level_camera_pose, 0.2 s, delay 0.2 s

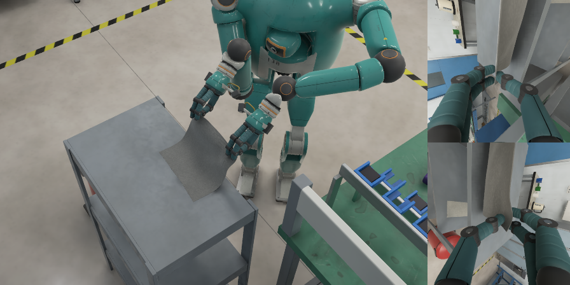R -38 1142 1032, -52 60 -60, -39 -80 -46, 0, tips 0 2 144, 12 24 145, -12 12 148. L 69 1140 883, -59 61 -52, 46 79 40, 0, tips 0 1 145, 12 -13 148, -12 -14 148. Camera 2152, 1 78 63, 100 -1 0
R490785508448560440461420454000t500500500i500500500m500500500 L517785471441561448546579540000t500500500i500500500m500500500

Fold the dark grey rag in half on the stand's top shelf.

R492769509448560440461420454000t500512493i500496499m500483493 L519767472441561448546579540000t500485492i500515494m500515494
